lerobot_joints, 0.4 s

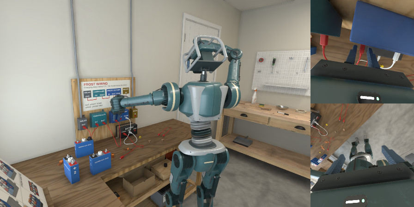R joints 159 21 -114 80 -30 108 -126, 337 -103 638, 0 0 -100, 0 -100 0, 110. L joints 56 73 -61 84 68 -69 40, 506 526 188, 30 16 -94, 47 -88 0, 31. Torso joints 492. Base. Camera -898 559 654, 94 -26 -22, -26 -97 3
{"right_j1.pos": 158.6, "right_j2.pos": 21.4, "right_j3.pos": -114.4, "right_j4.pos": 80.3, "right_j5.pos": -29.7, "right_j6.pos": 107.6, "right_j7.pos": -125.6, "right_grip.pos": 100, "left_j1.pos": 55.5, "left_j2.pos": 72.6, "left_j3.pos": -60.8, "left_j4.pos": 83.8, "left_j5.pos": 67.8, "left_j6.pos": -69.3, "left_j7.pos": 40.2, "left_grip.pos": 28, "t1.pos": 492.0, "forward.pos": 0.0, "left.pos": 0.0, "turn_left.pos": 0.0}

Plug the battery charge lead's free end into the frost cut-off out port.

{"right_j1.pos": 158.7, "right_j2.pos": 21.4, "right_j3.pos": -114.4, "right_j4.pos": 80.3, "right_j5.pos": -29.7, "right_j6.pos": 107.6, "right_j7.pos": -125.6, "right_grip.pos": 100, "left_j1.pos": 54.9, "left_j2.pos": 76.5, "left_j3.pos": -60.2, "left_j4.pos": 90.4, "left_j5.pos": 67.2, "left_j6.pos": -71.3, "left_j7.pos": 46.9, "left_grip.pos": 33, "t1.pos": 492.0, "forward.pos": 0.2, "left.pos": 0.1, "turn_left.pos": 0.0}
